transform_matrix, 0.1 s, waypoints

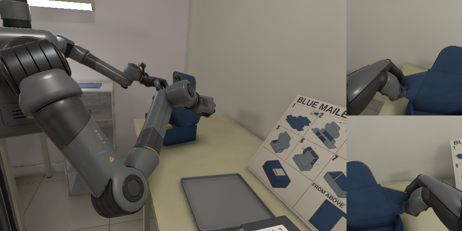R 616 -80 151, 35 67 -66, 91 -42 5, 0, tips 17 38 123, 24 50 124, 6 52 124, -13 41 58. L 642 224 152, 23 -72 -66, -97 -25 -6, 0, tips 16 -37 123, 24 -50 124, 6 -52 125, -13 -41 58. Base. Camera 74 -711 407, 52 79 -32, 84 -53 4
right matrix: 0.239 0.907 0.347 0.616 0.615 -0.418 0.668 -0.080 0.751 0.054 -0.658 0.151; gripper: 0.000; thumb: 0.017 0.038 0.123; index: 0.024 0.050 0.124; middle: 0.006 0.052 0.124; ring: -0.013 0.041 0.058
left matrix: 0.116 -0.967 0.226 0.642 -0.648 -0.246 -0.720 0.224 0.753 -0.063 -0.656 0.152; gripper: 0.000; thumb: 0.016 -0.037 0.123; index: 0.024 -0.050 0.124; middle: 0.006 -0.052 0.125; ring: -0.013 -0.041 0.058
base: 0.000 0.000 0.000

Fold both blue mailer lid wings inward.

right matrix: 0.310 0.801 0.512 0.593 0.548 -0.591 0.592 -0.066 0.777 0.097 -0.622 0.144; thumb: 0.020 0.060 0.113; index: 0.023 0.038 0.119; middle: 0.006 0.040 0.117
left matrix: 0.202 -0.895 0.398 0.618 -0.596 -0.435 -0.675 0.215 0.777 -0.101 -0.621 0.145; thumb: 0.020 -0.061 0.113; index: 0.023 -0.039 0.119; middle: 0.006 -0.039 0.117
